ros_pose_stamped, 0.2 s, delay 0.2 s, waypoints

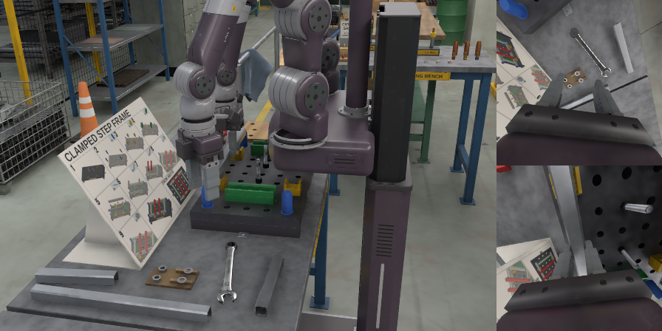R 287 -6 90, 0 0 -100, -100 0 0, 25. L 230 379 172, 0 -1 -100, -75 66 0, 55. Base. Camera -87 1291 643, 22 -89 -40, -97 -22 -3
right_pose: {position: {x: 0.2870, y: -0.0056, z: 0.0901}, orientation: {x: 0.708, y: -0.707, z: -0.001, w: 0.000}}
right_gripper: {position: 0.0245}
left_pose: {position: {x: 0.2296, y: 0.3787, z: 0.1717}, orientation: {x: 0.410, y: -0.912, z: 0.003, w: 0.003}}
left_gripper: {position: 0.0553}
base: {forward: 0.0000, left: 0.0000, turn_left: 0.000}

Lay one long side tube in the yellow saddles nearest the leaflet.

right_pose: {position: {x: 0.2871, y: -0.0055, z: 0.0722}, orientation: {x: 0.708, y: -0.707, z: -0.001, w: 0.000}}
right_gripper: {position: 0.0146}
left_pose: {position: {x: 0.2303, y: 0.3780, z: 0.1718}, orientation: {x: 0.416, y: -0.909, z: 0.003, w: 0.004}}
base: {forward: -0.0004, left: 0.0000, turn_left: 0.000}
